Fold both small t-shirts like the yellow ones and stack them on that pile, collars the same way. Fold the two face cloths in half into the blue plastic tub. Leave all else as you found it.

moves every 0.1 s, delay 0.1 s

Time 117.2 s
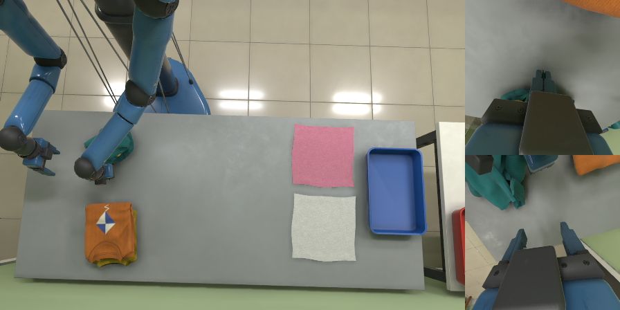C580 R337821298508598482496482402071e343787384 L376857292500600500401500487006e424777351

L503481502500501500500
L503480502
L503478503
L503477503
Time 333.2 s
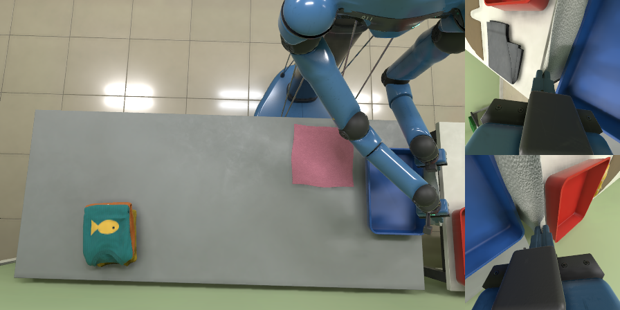C580 R688834250560573467579439507004e597785326 L690834298561577482422562498003e653821382

R481508500502500502500 L481508501
R480508501502499502500 L480508501501500502500
R479509501502499503500 L479509501501500503500
R479509500502500503500 L479509501500500503500
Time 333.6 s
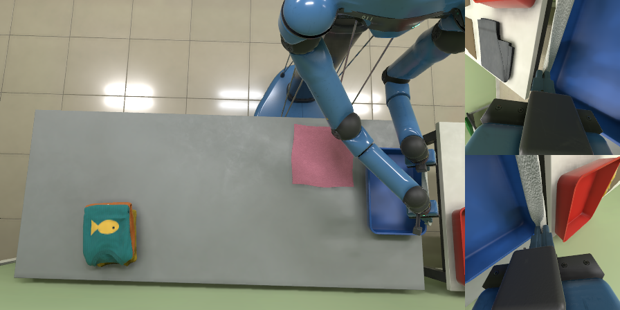C580 R680838250558576470581441506004e592790327 L682838298559579482420560498003e654821383

R479510501503499503500 L479510502500500503500
R479511501503499503500 L479510501501500504500
R479510501503500504500 L479510501501500504500
R479511501504500504500 L478511501501500504500
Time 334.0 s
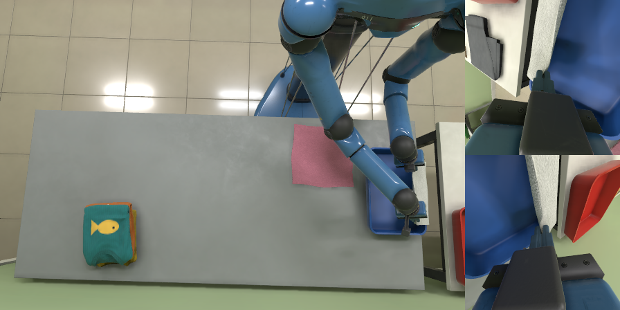C580 R670842250555579474583444504004e587793327 L673842299555582482417556499003e654821383

R479512501504499503500 L479511501501500504500
R480512501503499503500 L480511501501500504500
R482512501502500504500 L482512501501500503500
R482513500502500504500 L483513501501500503500
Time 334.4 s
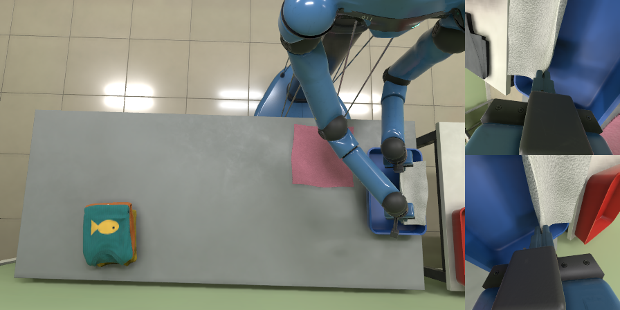C580 R661847251551583478585448502004e583796327 L663847299551585483414551500003e654821382

R483512500 L483513501501500503500
R485512501501500502500 L484512501501500503500
R486511501501500503500 L486510501501500503500
R487510500502500503500 L487509501501500503500
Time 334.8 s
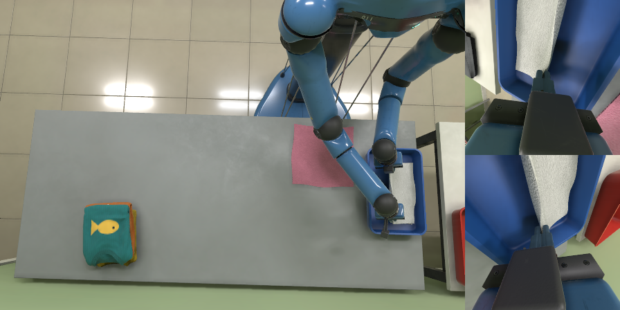C580 R654853251548586480587452501004e580798328 L656853300548587485412548500003e654821382

R488508500501500503500 L488509500501500502500
R490507500501500502500 L490508500501500502500
R491507501501500502500 L491507501501500502500
R492506501 L492505501501500502500
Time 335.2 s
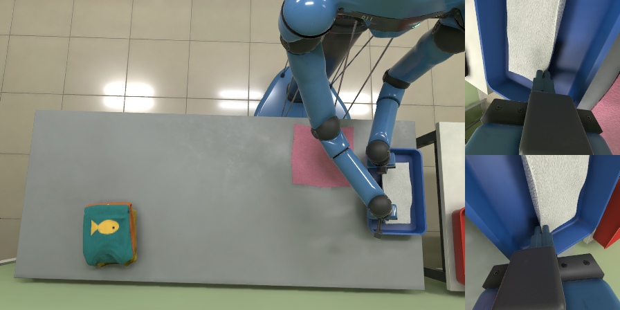C580 R649857251545588482589455500004e578799328 L651857300545588486411546501003e654821380

L496503501
R499501500 L499501500
R500500500500500501500
hold
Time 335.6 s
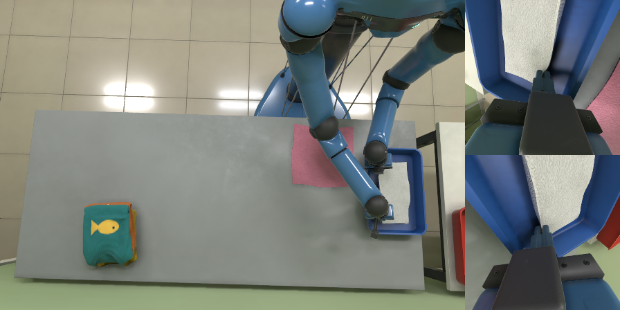C580 R647859251544588483590456500004e577800328 L649858300544589487410544501003e654821380

R500500500500500500510 L500500501500500501510
R499499500500500500504 L499499501500500501504
R498499500500500501506 L499499500500500500507
R498498500 L499499500
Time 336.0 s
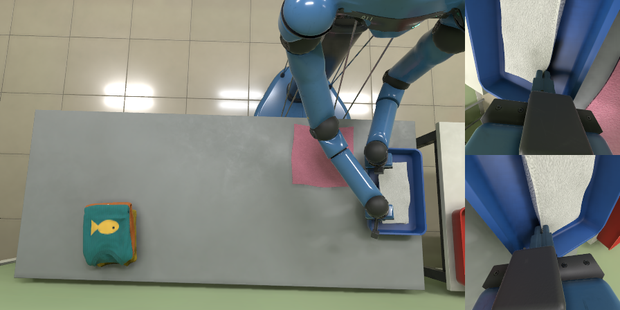C580 R646858251544588483590456500004e577800328 L648858300543589487410544501003e654821380

R499498501500501500511 L499499501500500501512
R499498501 L499498500
R499498501501500500512 L499498500500500500513
R498498500 L498497500
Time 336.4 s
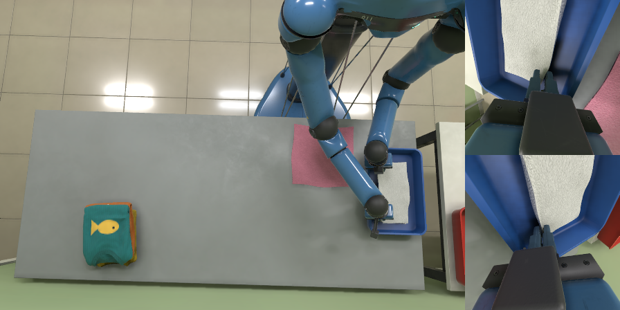C580 R646858252543589482590456499008e577800329 L648858300543590487410543501015e654821380

R498497500500500500514 L498497500500500500503
R498497500 L498497500
R498496500 L498496500
R498494500500500501500 L498494500
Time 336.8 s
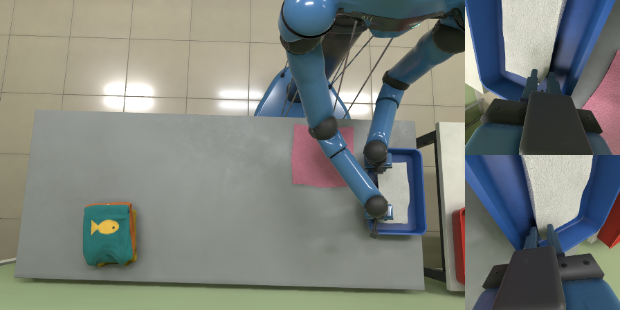C580 R645857252543589483590456499022e577800329 L647857300543589487410543501022e654821379

R497491501 L497491500499500501500
R496487500500500502500 L495487501498500502500
R494484500500500503500 L494484501498501503500
R493480501500501503500 L494481501497502503500
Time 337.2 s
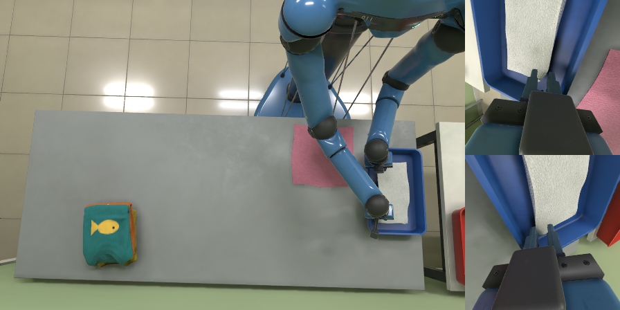C580 R643853252541589483591458499022e576801329 L646853300541590485409542501022e653821379

R490479503500502503504 L494479502496503503503
R486478505501505504500 L493478504496505504500
R481479507501507505505 L492479506496508505505
R478484508501508504500 L492484507498509504500
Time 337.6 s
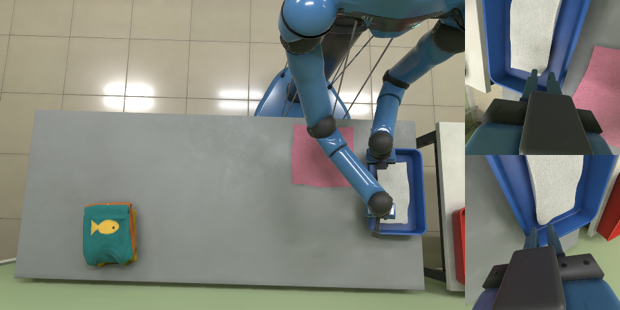C580 R639844253536591482593463495022e575802330 L643844301535591478407537503023e654821380

R476491509501509503500 L492490507499510503500
R472496511501511502500 L491495507500512502500
R469497512502513501503 L491497507500513501500
R467498514503515501500 L491498507500515501500
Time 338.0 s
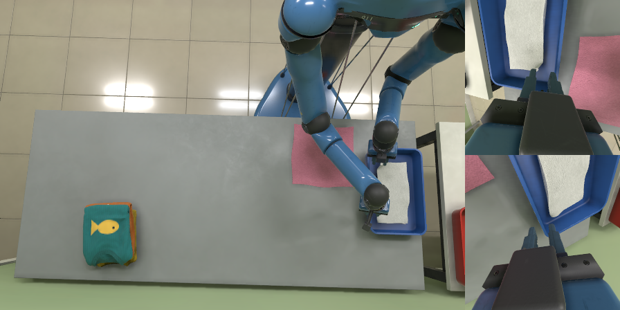C580 R626839258528593478592467479030e569808337 L639839304526592471407532520027e657821385

R466498517503516500500 L491498508501516501503
R464499518503517500500 L491498507501517500500
R464499519503517500500 L491499507501518500500
R466500520503517500500 L492499506501517501500
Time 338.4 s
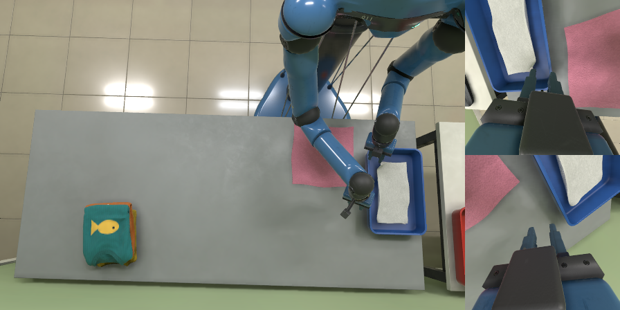C580 R613838264523594476585468458030e564812344 L635838307518593467414531540027e659820389

R468500521503517500500 L492500505501516501500
R470501523503516500500 L491501505502516500500
R470502524502516500500 L490502505502516499500
R471503524502516500500 L490502505502516499500
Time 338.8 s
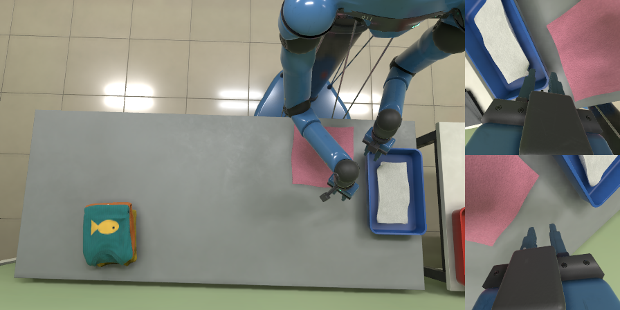C580 R598838274517595474571470436030e557817353 L631838310508593465427530562030e661820392

R472504525503516499500 L489503505503516499500
R473505526503516499500 L490504504503516499500
R475505526502515500500 L490505503503515498500
R478505525502514500500 L490505503502515498500
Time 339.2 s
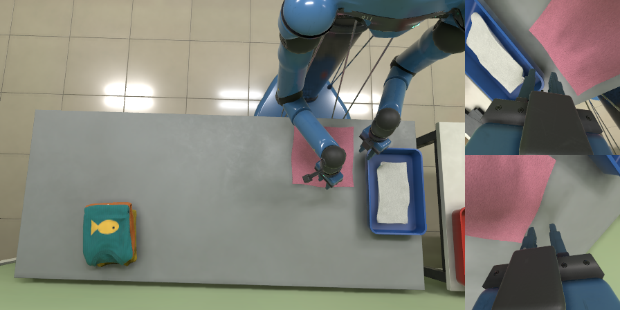C580 R586839285512596474552471420030e550820365 L627839312502595468445528579030e661819393

R480505524502514499500 L491505502502514498500
R483505523502514500500 L492505501503513498500
R485505522502513500500 L492505501503513498500
R488506520503512500500 L493505501503512498500
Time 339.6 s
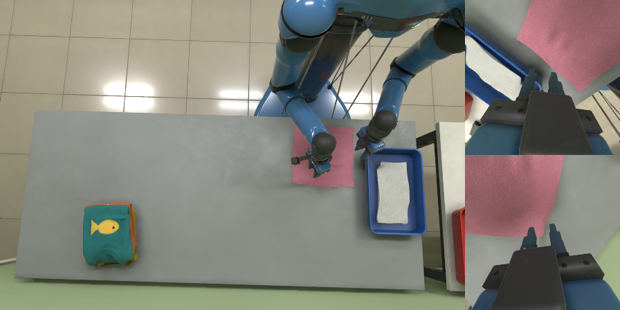C580 R576841296507596474533473410030e545821377 L622842313498596471465526590030e661820391

R489506518503511500500 L494505500503511498500
R490506517502510500500 L494506499503510498500
R491507517503510500500 L495507499502510498500
R493508516503510500500 L495507500503510498500
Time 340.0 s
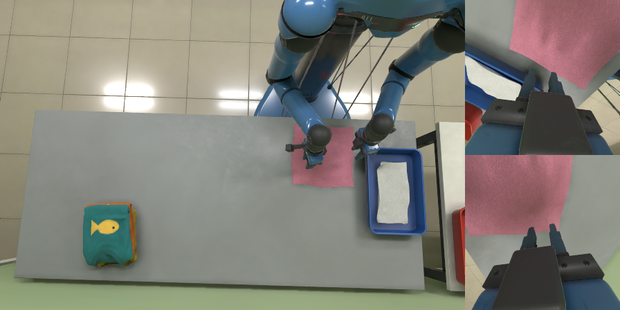C580 R571844304503597477517476404030e542821385 L620844313497597476482523596030e660820389

R494508515503509500500 L495507500503509498500
R494508514503508500500 L495508499503508498500
R495507513503508500500 L495508499503507498500
R497507512503508500500 L496507499503507498500
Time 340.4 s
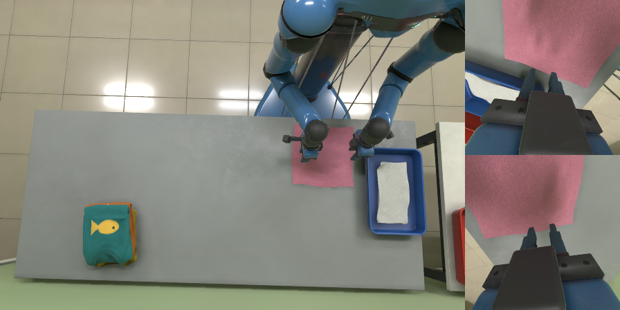C580 R568848312500598481502481402030e539820392 L617848312497598482498518598030e658821386

R498507510503507500500 L497506499502507498500
R498505507 L499504500501504498500
hold
hold
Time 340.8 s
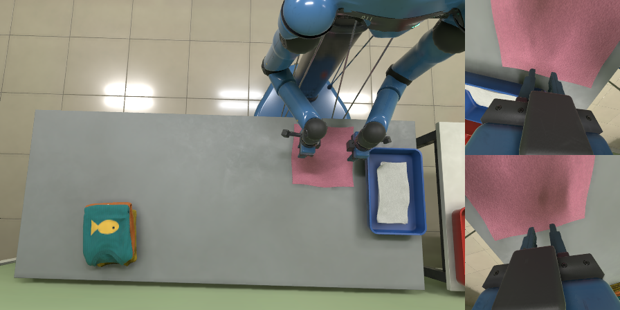C580 R567851315499599485494485401030e538819394 L616851312499599484506516599030e657821384

hold
R500503500501501501500 L500504500502500502500
R499508500503501502500 L499509500504500503500
R499512500505500504500 L499512500505500503500
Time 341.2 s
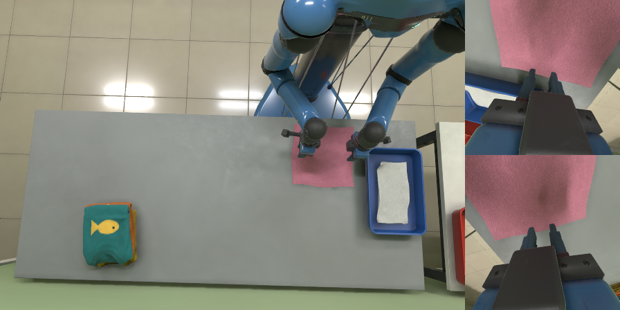C580 R567852316497599486493486401030e539819393 L616852312497599486506514599030e657821384

R499514500506500505500 L498514500506501504500
R499515500507500505500 L498515500506501505500
R498514500507501505500 L498514500506500504500
R498512501505501504500 L499512501505500503500
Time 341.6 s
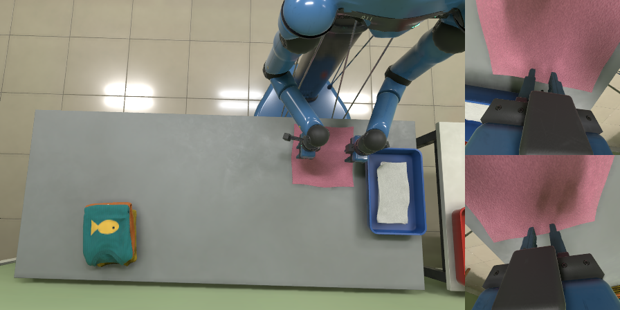C580 R567857315491599494494494400030e540820389 L615857312492599494506506600030e656821384

R499509500504500503500 L499509501504500503500
R500505500 L499505501
hold
hold
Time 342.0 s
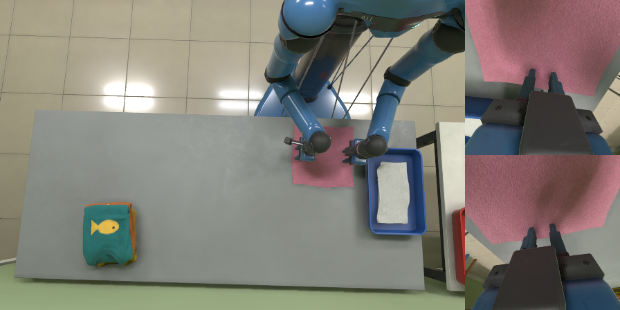C580 R566861315486599501493500400030e541820386 L615862312488599500506500600030e655821383

hold
R500501501 L500501500
hold
R499501500 L500501500
R499501500 L500501500
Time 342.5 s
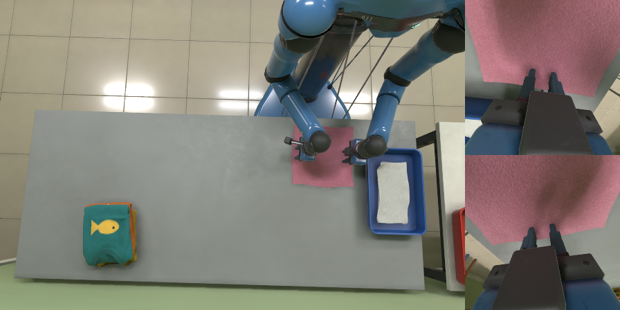C580 R566862316487599500493500400030e541820386 L615862312488599500506501600030e655821383

R500501500 L500501500
R500501500 L500501500
R500501500 L500502500
R500501500
R500501500
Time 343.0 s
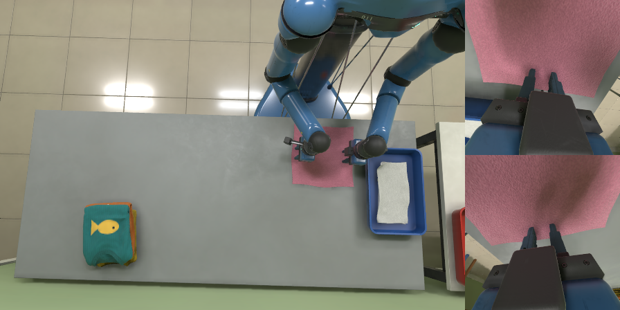C580 R566862316487599500493500400030e541820386 L615862312488599500506501600030e655821383

R500501500500500500494 L500501500500500500494
R500502500 L500502500
hold
hold
hold
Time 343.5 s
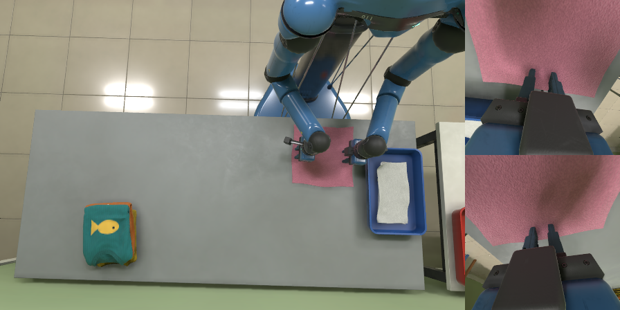C580 R566863316487599500493499400024e541820387 L615863312488599500506501600030e655821383

hold
hold
hold
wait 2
R499501500500500500494 L500502500501500500494
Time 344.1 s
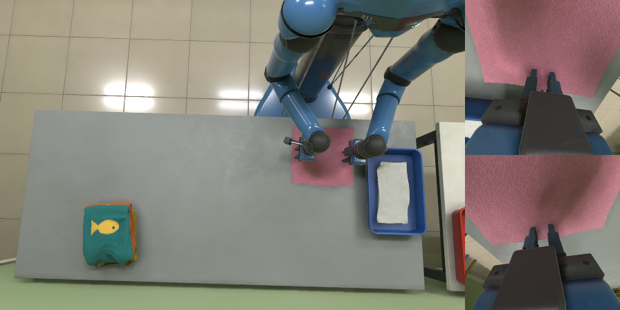C580 R566862316487599500493499400024e541820387 L615863312488599500506501600024e655821383

hold
R500502500
hold
R500502500500500501494 L500502500500500501493
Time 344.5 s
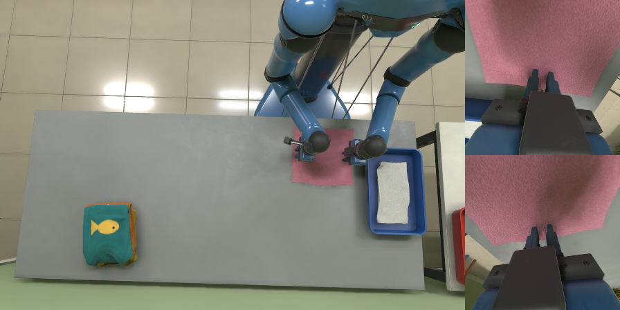C580 R566862316487599500493499400018e541820387 L615863312488599501506500600018e655821383

hold
R499502500501500500495 L500502500500500500496
hold
R499502500500500500495
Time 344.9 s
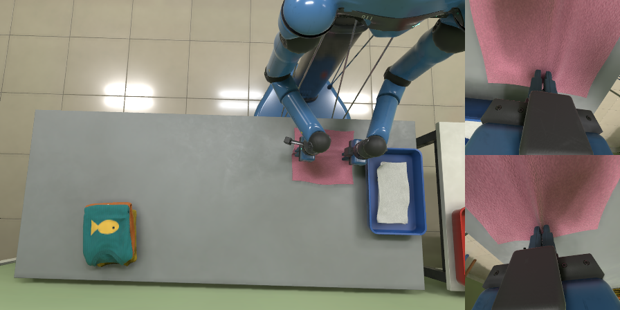C580 R566862316487599500493500400007e541820386 L614863312487599500506500600009e655821383

R499502500
hold
hold
L501503500
hold
hold
L501502500
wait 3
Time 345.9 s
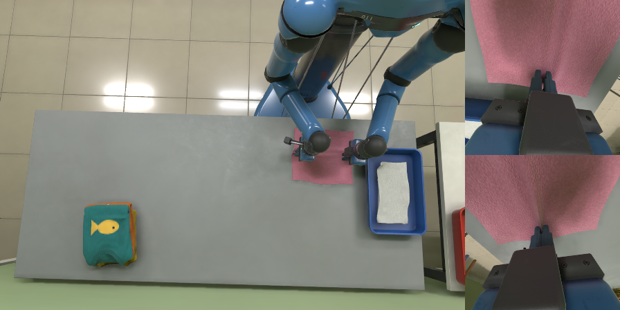C580 R566862316487599500493499400004e541820387 L615862312487599500506500600009e655821383

hold
hold
L500503500
hold
L501502500
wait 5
L501503500
hold
R499503500
hold
R499502500
L501502500
hold
hold
hold
L501503500
hold
hold
hold
L501502500
hold
hold
L501503500
hold
hold
L501502500
hold
hold
L501503500
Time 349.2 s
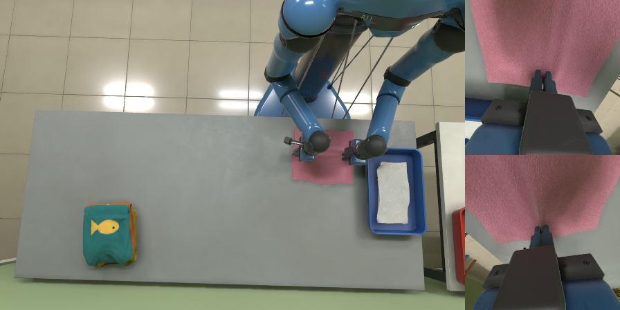C580 R566862316487599500493499400004e541820386 L615863312487599500506500600009e655821383

hold
hold
hold
L501502500
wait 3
L501503500
hold
R499503500
hold
hold
R499503500501501501500 L501502500
L501502500500501499500
R499502500 L501501500
